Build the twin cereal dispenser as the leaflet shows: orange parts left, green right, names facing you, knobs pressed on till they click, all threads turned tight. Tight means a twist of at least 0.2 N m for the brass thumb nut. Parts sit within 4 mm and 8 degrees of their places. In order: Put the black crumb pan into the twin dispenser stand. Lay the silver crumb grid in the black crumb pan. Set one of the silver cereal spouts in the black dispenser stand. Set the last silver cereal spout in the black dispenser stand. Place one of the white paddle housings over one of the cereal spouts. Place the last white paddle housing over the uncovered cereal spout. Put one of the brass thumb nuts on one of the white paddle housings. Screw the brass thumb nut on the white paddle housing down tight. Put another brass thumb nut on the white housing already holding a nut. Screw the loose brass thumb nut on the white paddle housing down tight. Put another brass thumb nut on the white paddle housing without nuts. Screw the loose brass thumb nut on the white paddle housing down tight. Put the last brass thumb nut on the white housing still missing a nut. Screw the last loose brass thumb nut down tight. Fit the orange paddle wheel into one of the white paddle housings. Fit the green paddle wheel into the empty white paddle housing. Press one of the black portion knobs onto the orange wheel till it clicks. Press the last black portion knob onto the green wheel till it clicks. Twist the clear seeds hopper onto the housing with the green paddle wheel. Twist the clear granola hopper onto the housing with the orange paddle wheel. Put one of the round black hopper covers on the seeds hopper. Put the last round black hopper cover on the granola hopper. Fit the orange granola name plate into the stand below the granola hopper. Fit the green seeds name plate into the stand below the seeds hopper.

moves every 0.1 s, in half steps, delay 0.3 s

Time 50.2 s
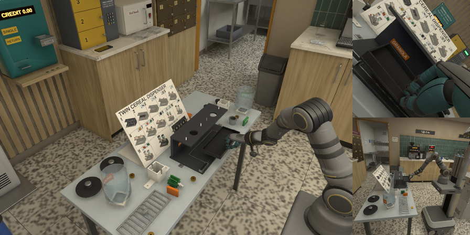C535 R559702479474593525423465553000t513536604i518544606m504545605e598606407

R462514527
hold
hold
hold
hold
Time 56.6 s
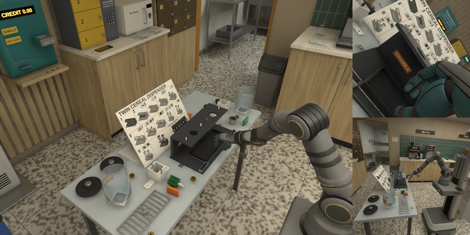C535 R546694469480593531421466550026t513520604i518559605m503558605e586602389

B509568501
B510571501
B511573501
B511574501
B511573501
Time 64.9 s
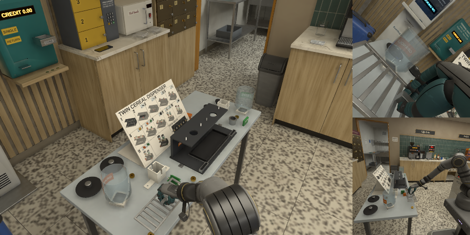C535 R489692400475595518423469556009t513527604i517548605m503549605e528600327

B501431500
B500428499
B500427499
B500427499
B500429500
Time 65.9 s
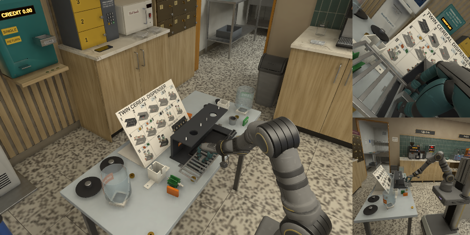C535 R530692456475595518423469556009t513527604i517548605m503549605e568600383

Rt500511497m500499500 B500467500
B500477500
B500487500
hold
hold
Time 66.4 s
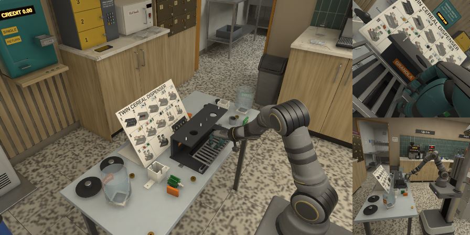C535 R543692475475595518423469557009t512528604i517548605m503549605e580600399

hold
hold
hold
R519518533497500494500
R534536565495500490500t502511496i500494498m500498499
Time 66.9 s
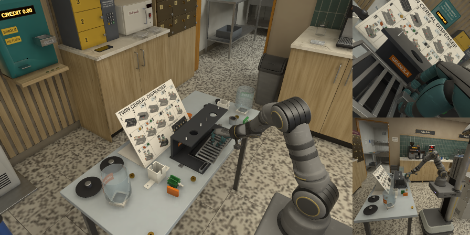C535 R544692476475595518423469556009t512528604i517548605m503550605e581600400

R542552589495500486500
R531554586495500488500
R508552568497500492500
R484546550
R478530526
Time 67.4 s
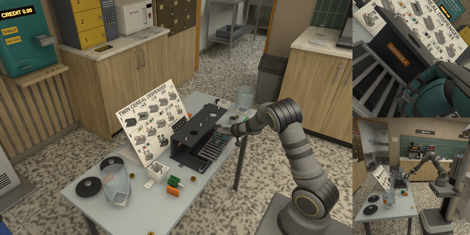C535 R550698487481597515422475557008t512528604i518548605m503550605e578609411

hold
Rt503510497i500493498m500497499
R498498500
hold
hold
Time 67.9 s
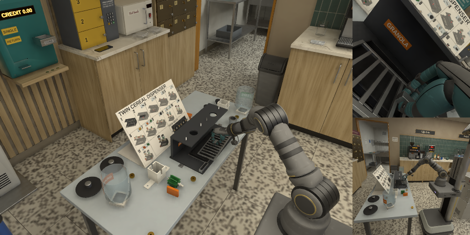C535 R548706495483598514421478557008t512528604i518548605m503550605e575616417

R494500504498502496500
R489502507495506492500
R483504510495508490500
R481506510495508488500
R479508514493504489500
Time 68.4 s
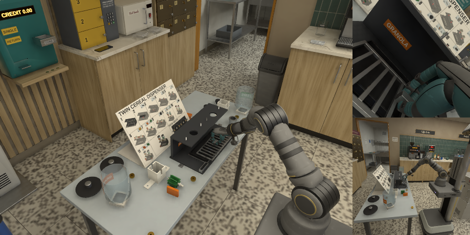C535 R548706496484598514421479558008t513528604i518548606m503549605e574616416

R477510516491502489500
R477510518
R475508516
R483506510504500506500
R494506503509500511500
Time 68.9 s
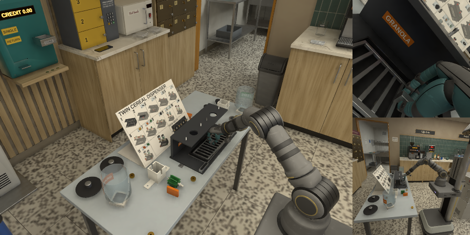C535 R543709499493599509422489562008t513528604i518548606m503549605e571620417

R506510497511500515500
R508510495511500513500t500510497
R506508497507500509500
R504502498
hold
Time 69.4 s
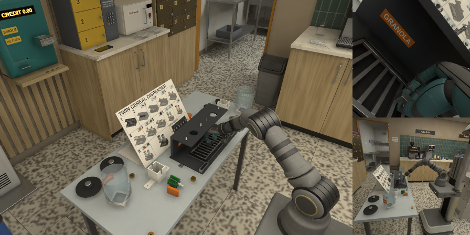C535 R541711500487598513423482561008t513528604i518548606m503549605e572621419

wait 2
Rt500505499i500497499m500499500
Rt500499500i500499500m500499500
R500502500i500501500m500501500
Rt500498500i500502500m500502500
Rt500498500i500502500m500503500
Rt500497500i500503500m500503500
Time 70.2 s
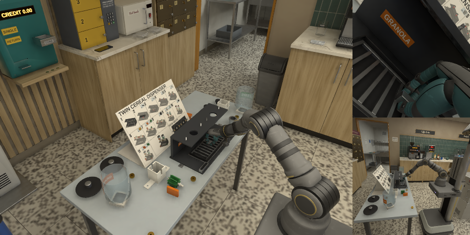C535 R542711500484598515424478561010t513527604i519549606m503550606e573621419

Rt500493500i500509500m500507500
Rt500495500i499508499
Rm501504500
hold
hold
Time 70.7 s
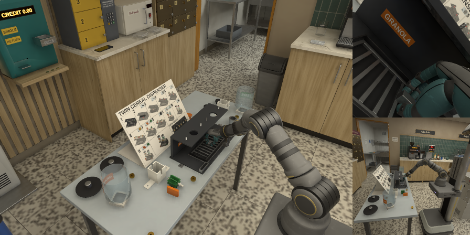C535 R542712500485598515424478561021t513522604i518555606m503556605e573621419

hold
R502492500502500502500
R504478498507500507500
R513470491507500509500
R528472479505500508500
R545472468
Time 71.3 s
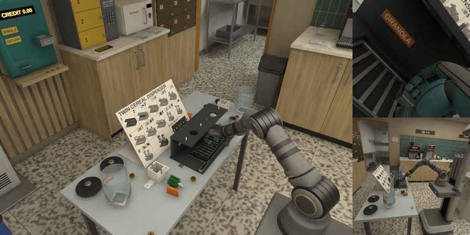C535 R542711500484597516424478561026t513520604i518559605m504558605e573620419

R555466461
R561454457
R560448455
R551454463
R528474479
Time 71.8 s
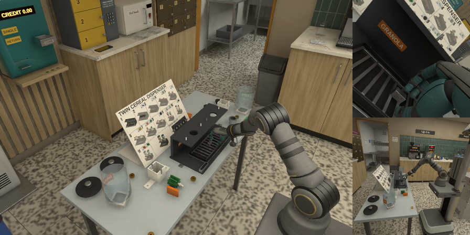C535 R550704494480596519425472560026t513520604i518559605m504558605e578611414

hold
R500500500
hold
hold
Ri500501501m500501500
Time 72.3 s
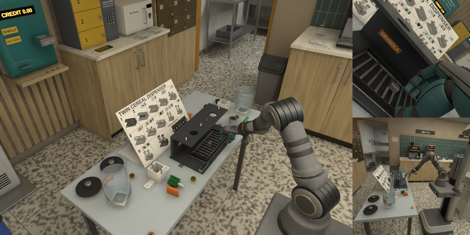C535 R558697488480596519425472560026t513520604i518559605m504558605e582605409

Rt500493502i501509502m500505501
Rt500482502i501518502m501515502
Rt500474500i502525499m501524501
Rt500477497m502525499
Ri501512497m501517498
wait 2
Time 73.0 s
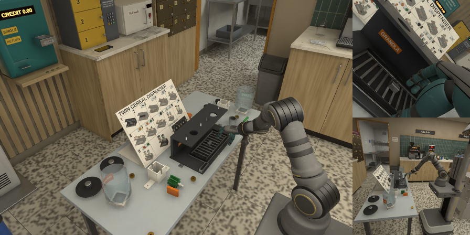C535 R558697488480596519425473560067t512500606i519581607m504577607e582605409

hold
R500466500t500505501i500495501m500495500
R500434502t500510501i500495501m500489500
R500410502t500508501i500496500
R502408500t500505500i501500499m500496500
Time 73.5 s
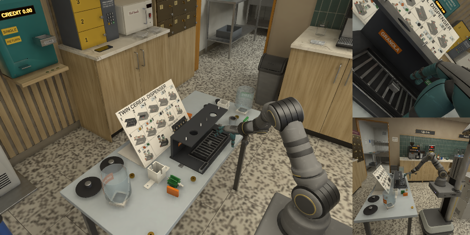C535 R558696488480596518425473560081t512491604i520587605m505588606e582605409

R500408500t500502500i501502499m500499500
R500414500i501503498
R500442502i500503498
R500472502i500504498
Rt500502500i500507498m500499500
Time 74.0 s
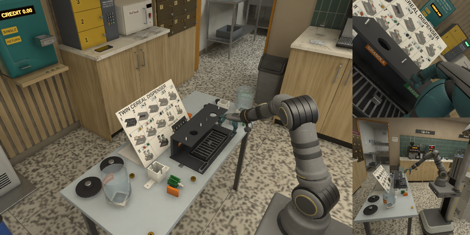C535 R558675488480596519425472560067t513500605i520579607m505579606e587597399

Rt500507501i500505499m500497500
Rt501500500i500503498m500499500
Rt500498500
Ri500499499
Ri500497500 B501497500
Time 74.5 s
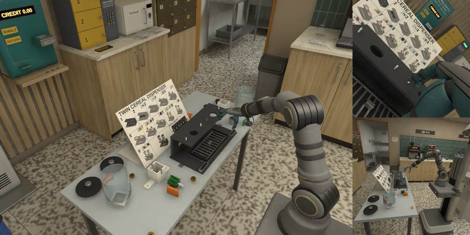C535 R558672488480596519425473560064t513503605i520582606m505578606e588596397

Rt500503500i500499500m500499499 B505490500
Rt500499500i500498500m500501500 B510480500
Rt500502500m500499500 B516469500
R500502504t500498500i500498500m500501500 B521458500
B525450501
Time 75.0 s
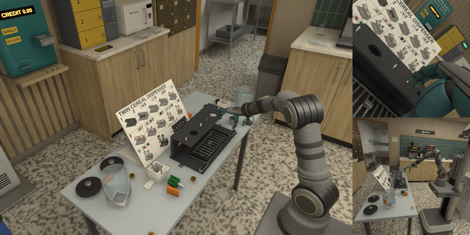C535 R559671492480596519425472560065t513502605i520580605m505578605e589596402

B527444501
B529441500
B530438500
B531438500
B530441501
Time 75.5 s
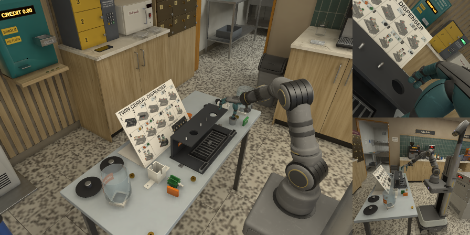C535 R563672520480596519425473560066t513500605i520578605m505578605e594596430

B527446501
B523453500
B519461500
B515470500
B510481500
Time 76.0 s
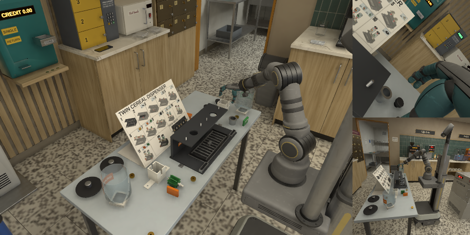C535 R569672552480596518425473560066t513500605i520578605m505578605e599596461

hold
hold
hold
hold
hold
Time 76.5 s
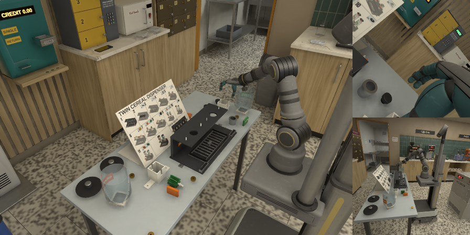C535 R570672562480596518425473560066t513500605i520578605m505578605e601596471

hold
R494504503500498498500
R473522512497484492500
R446546523493470487500
R426562530490458483500
R420566531490456481500
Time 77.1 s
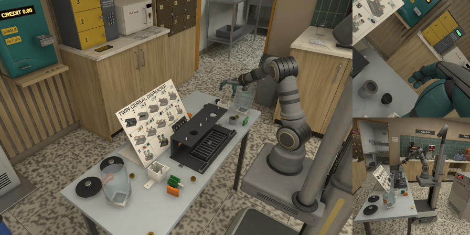C535 R570672562480596518424473559066t513500605i520578605m505578605e599597472

R420564531490456481500
R420564531490456481500
R421566533490456481500
R424562529492458483500
R447542519495472488500
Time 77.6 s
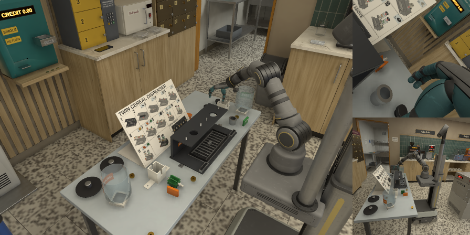C535 R554686568490599506406489533066t513500605i520578605m505578605e588614489

hold
hold
R500498500
hold
R498502500
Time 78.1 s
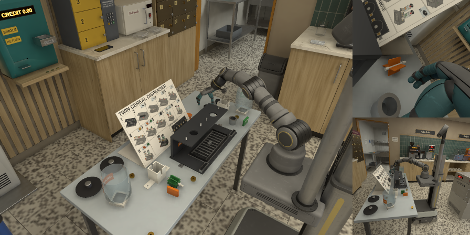C535 R542696572500600499401501511066t513500605i520578605m505578605e585631498

R498520502
R498540502
R498550502
R498546500
R498540500
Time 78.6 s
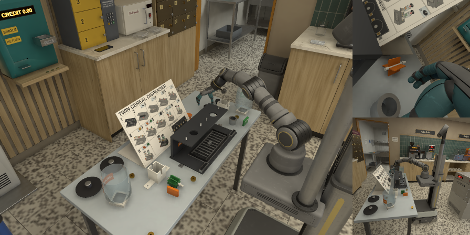C535 R542698572500600500401500511066t513500605i520578605m505578605e585633499

R500534500
R500522500
R500510500
hold
R500500500t500501500i500498500m500497500
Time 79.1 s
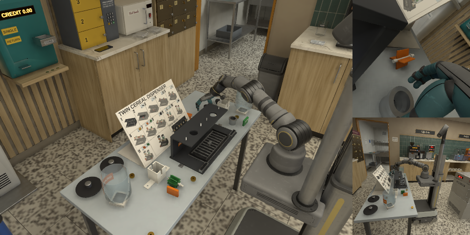C535 R542708573500600500401500511066t513500605i520578605m505578605e585637500

Rt500507500i500492500m500491500
Rt500511500i500488500m500488500
Rt500510500i500489500m500488500
Rt500510500i500489500m500490500
Rt500509500i500495500m500495500
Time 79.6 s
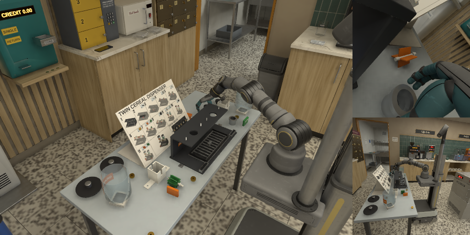C535 R542708573500600500401500511053t513505605i520571605m505571605e585637500

Rt500501500i500499500m500499500
Rt501507499i500498499m500497499
Rt501513498i499494499m500494498
Rt501516498i499493499m500493498
R500496500t501517497i499490499m500490498
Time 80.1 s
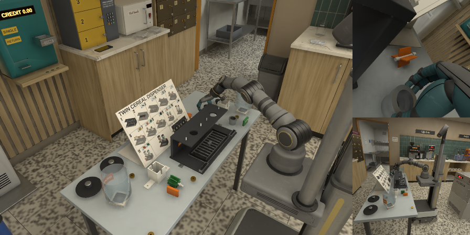C535 R542708573500600500401500511042t513510605i520565606m505564605e585637500

R500486500
R500472500
R500452500
R500440500
R500452500
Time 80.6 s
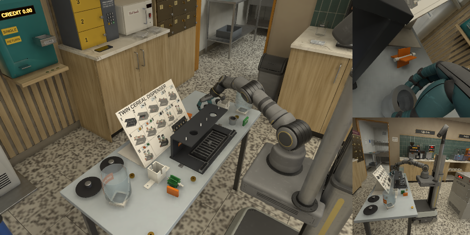C535 R542706573500600500401500511039t513511605i520563606m505563605e585636500

hold
hold
hold
R502454500500498500500e497488494
R502408500
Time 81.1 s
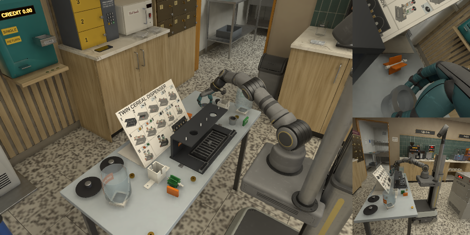C535 R542698573500600500401500511039t513511605i520563606m505563606e585632499

R500374498500496500500
R497374492
R493384470500496500500
R485398445
R476428412500496502500
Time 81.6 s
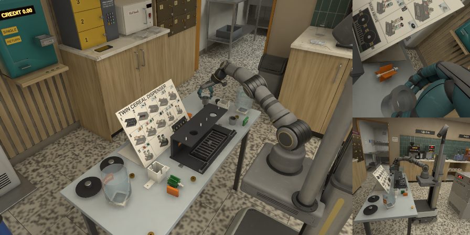C535 R542680572500600500400500509039t513511605i520563606m505563606e586627497

R471460392
R467484378498496500500e493418400
R467494376e502430403
R467498376498496500500
R467498376
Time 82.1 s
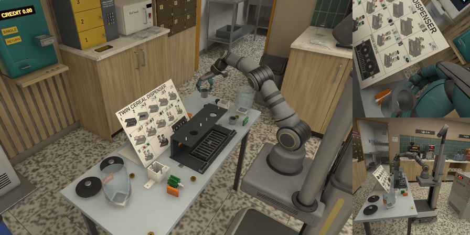C535 R536665553499600500400499507039t513511605i520563606m505563606e585608480

R467500376498496500500
R467498376
R467498376498496498500
R467498376
R467498376500496500500
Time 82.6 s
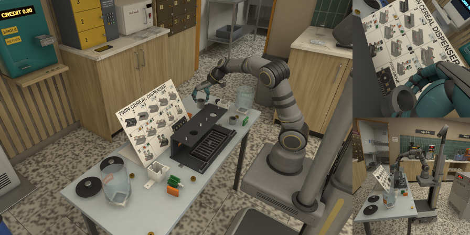C535 R529665525498600500400498505039t513511605i520563606m505563606e592596461

R467500378
R470504384500496500500
R473512396
R480530427
R489544463
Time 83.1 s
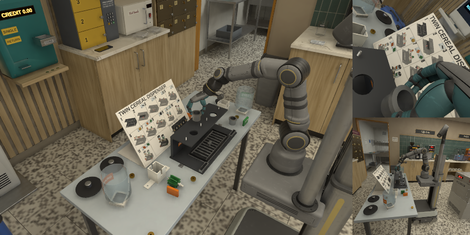C535 R521665497498600500400498503039t513511605i520563606m505563606e603590451

R497538488
Rt500518497m500491497
hold
hold
hold
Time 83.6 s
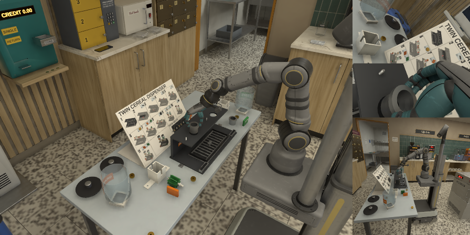C535 R519672487499600500400499502039t513511605i520563606m505563605e603590450

hold
hold
R498500504
hold
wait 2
R502502500498500500500
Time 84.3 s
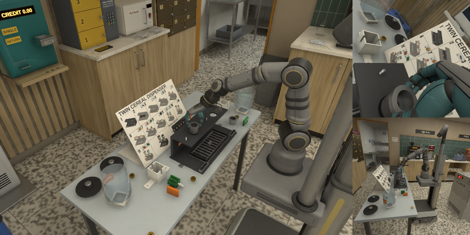C535 R518672487499600500400499502039t513511604i520563606m505563605e603590450

R502504500
R500508500
R500508502
R500508502
R500508502
R500514500
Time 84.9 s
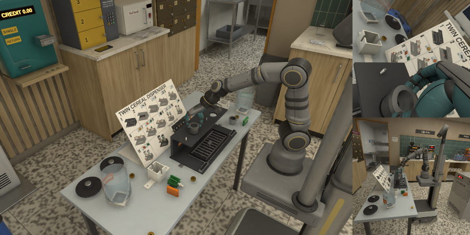C535 R519673487499600499400499502039t513511604i520563606m505563605e602591451

R500518502
R500522502
R500522502
R500524500
R500522500
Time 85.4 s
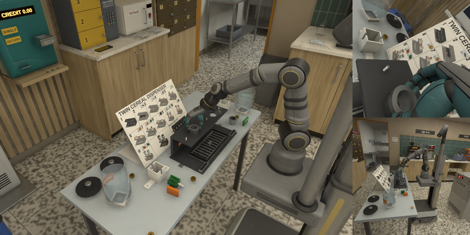C535 R519677487499600499400499502039t513511604i520563606m505563605e600591451

R500516502
R500506502
hold
hold
Rt501509499i499496499m500495499
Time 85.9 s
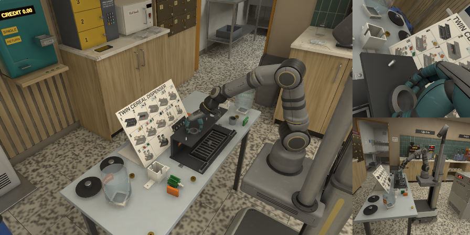C535 R519681487499600499400499502039t513511604i520563606m505563605e598592452

Rt499500500i500499500m500499500
Rt500499500i500501500m500501500
Rt500499500i500502500m500502500
Rt500499500i500503500m500503500
Rt500498500i500503500m500503500
Rt500493500i500509500m500509500
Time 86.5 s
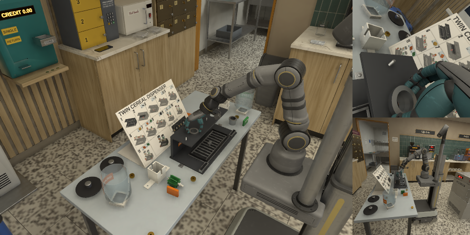C535 R519681487499600499400499502043t512509605i520565606m505564606e598592452

Ri500509500m500510500
Rt500496500
hold
R500490500
R500474502
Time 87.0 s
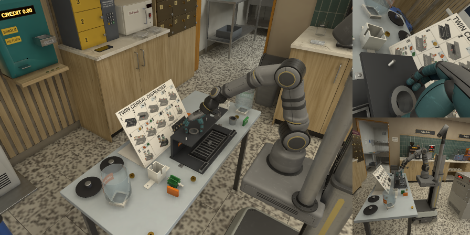C535 R519681487499600499400499502060t512503605i520575606m505575606e598592452

R500458502
R500450502
R500458500
R500476502
R500492502
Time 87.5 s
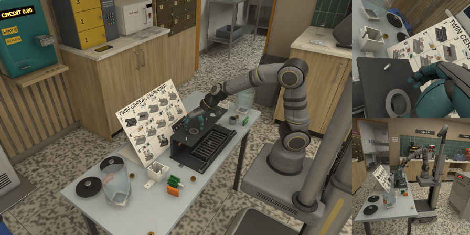C535 R519675487498600499400499502061t512502605i520575606m505576606e601591451

hold
hold
R531500531500506500500t500498500i500503500m500503500
R559500561500512500500
R581498583500518500500
R582498587500518498500
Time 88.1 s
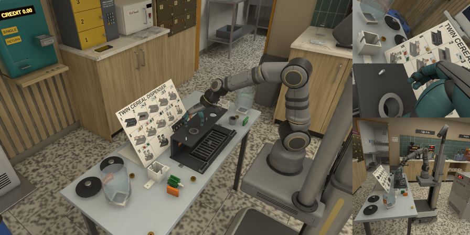C535 R519672487499600499400499502061t512502605i520575606m505576606e603590451

R582500587500518498500
R582500587500518498500
R584500587500518500500
R584500587500520498500
R582502587500520498500
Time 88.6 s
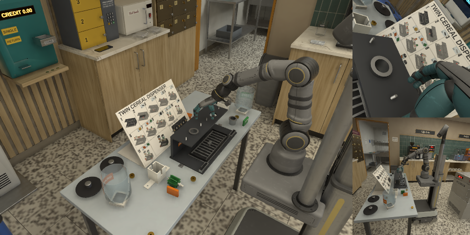C535 R536672505499600499401499515065t512500605i520578606m505579606e608590452

R582500585500518498500
R582502585502518500500
R582500587502518500500e470510527
R582500587502520500500e463514533
R582502585500518498500e461518541
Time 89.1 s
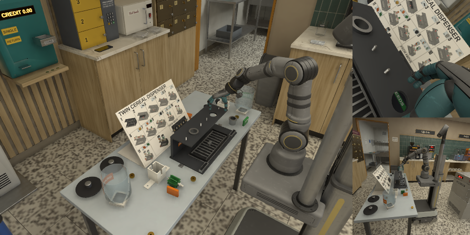C535 R555672525499600499404499530065t512500605i520578606m505579606e607590456

R581514583500520498500
R577530580500522498500
R560558563502524500500
R540586543502522500500
R520608520502522500500
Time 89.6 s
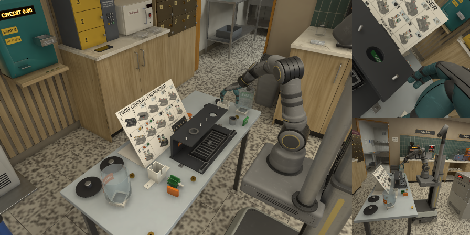C535 R574673544499600499410500543065t512500605i520578606m505579606e598595466

R507610507500520498500
R500576502
R500536500
hold
R500500498
